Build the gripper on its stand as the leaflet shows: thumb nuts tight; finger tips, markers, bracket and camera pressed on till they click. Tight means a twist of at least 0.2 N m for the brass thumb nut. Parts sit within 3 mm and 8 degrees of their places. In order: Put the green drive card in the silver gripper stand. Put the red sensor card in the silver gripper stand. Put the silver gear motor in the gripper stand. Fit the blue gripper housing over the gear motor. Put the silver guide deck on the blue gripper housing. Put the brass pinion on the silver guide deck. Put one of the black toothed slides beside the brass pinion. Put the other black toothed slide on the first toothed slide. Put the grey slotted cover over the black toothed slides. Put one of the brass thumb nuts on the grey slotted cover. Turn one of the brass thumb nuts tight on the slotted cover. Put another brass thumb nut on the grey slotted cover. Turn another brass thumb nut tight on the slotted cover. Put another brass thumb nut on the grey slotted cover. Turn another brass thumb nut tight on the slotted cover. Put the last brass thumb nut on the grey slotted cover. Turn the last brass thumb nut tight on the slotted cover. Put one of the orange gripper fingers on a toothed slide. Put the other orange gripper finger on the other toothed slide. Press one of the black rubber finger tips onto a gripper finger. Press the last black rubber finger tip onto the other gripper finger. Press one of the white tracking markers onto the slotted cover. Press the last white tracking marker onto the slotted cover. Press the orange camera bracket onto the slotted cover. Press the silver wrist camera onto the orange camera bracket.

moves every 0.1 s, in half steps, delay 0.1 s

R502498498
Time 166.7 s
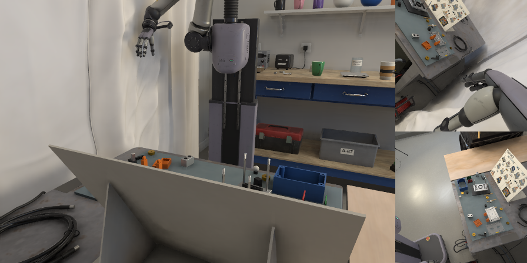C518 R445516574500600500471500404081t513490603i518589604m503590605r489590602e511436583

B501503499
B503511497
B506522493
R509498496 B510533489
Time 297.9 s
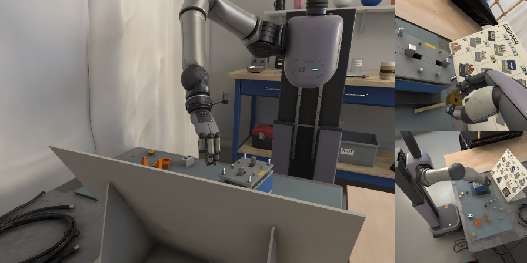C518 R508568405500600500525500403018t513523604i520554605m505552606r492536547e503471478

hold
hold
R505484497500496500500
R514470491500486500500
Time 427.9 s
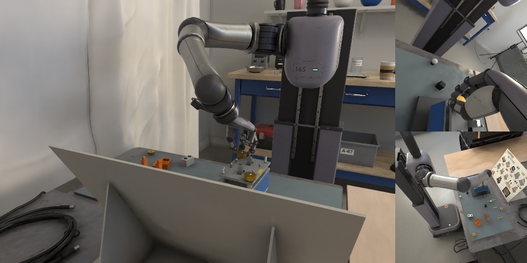C518 R529571423500600501590499543000t519540599i519543603m499554605r492536547e498496474

hold
R498498489
R498500487t497514493
Rt495506497i497492496m500489495r500500502
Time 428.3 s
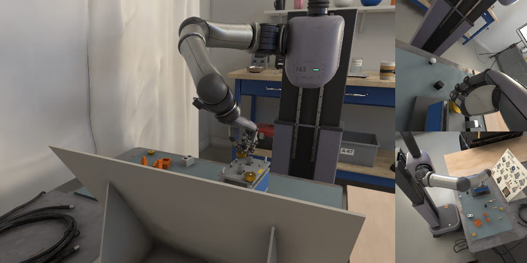C518 R529571422500600501591500542000t522542599i521546604m504552605r492536547e498496474

Rt492490504i499502500m501499499r500499504
Rt491478506i499511501m501507500r500499504
Rt490476506i500512501m501508500r500498506
Rt488472506m501508500r500499505
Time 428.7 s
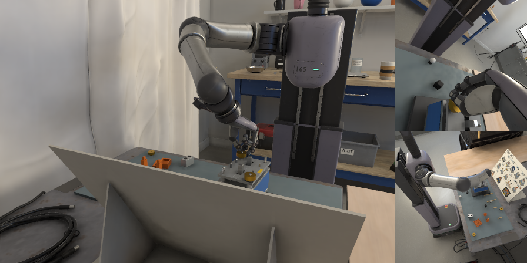C518 R529571422500600501591500542000t524541599i521550605m505554605r492535550e498496474

Rt486469505i499505500m500503500
Rt485472503
Rt483470502
Rt481472500
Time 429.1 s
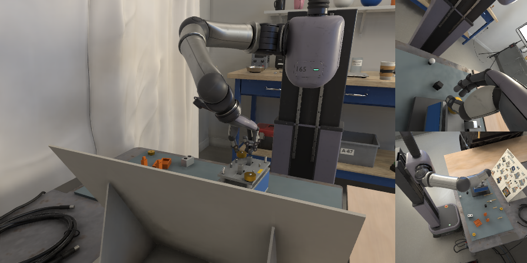C518 R530570422500600500591500541020t522528602i520560605m505560605r492534555e497496474

R501498496t497501500
R504484503t504512500
R504474503t507515501
R502470502
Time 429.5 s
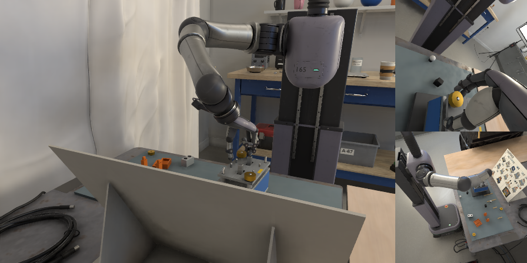C518 R529570420500600500591500542038t507509604i520560605m505560605r492534555e498496473

R502472500
R502480500
Rt501501500
hold
